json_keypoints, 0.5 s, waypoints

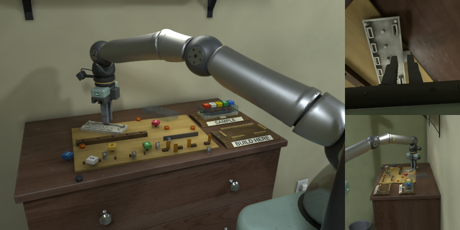R 641 395 36, 0 0 -100, 83 -56 0, 16. Base. Camera -296 517 433, 86 -33 -38, -35 -94 2
{"arm": {"points": [640.6, 394.9, 156.0, 625.6, 405.0, 36.0, 655.6, 384.9, 36.0]}, "base": [0.0, 0.0, 0.000]}

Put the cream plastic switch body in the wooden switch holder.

{"arm": {"points": [640.6, 394.8, 144.8, 625.9, 404.9, 24.8, 655.8, 384.7, 24.9]}, "base": [-0.3, 0.0, 0.000]}
